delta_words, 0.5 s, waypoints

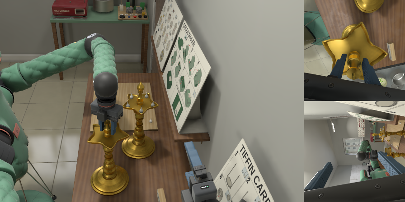R 123 553 499, -20 -7 98, 14 99 10, 110. L -129 783 860, 0 100 0, 92 0 -39, 38. Camera 1087, 3 59 80, 100 -5 0

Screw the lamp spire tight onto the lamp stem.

R right 0 L left 1 ccw 61
